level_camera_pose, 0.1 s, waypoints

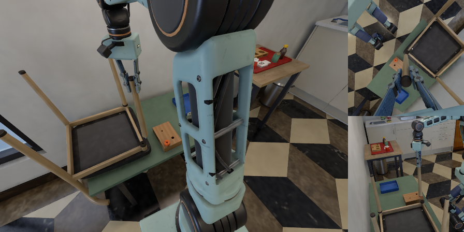R -156 328 470, 1 100 0, -99 1 10, 22. Base. Camera 794, 0 72 69, 100 0 0
R461582367501600500401501510022 B500500500

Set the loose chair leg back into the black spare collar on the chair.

R459581365501600500401501487014
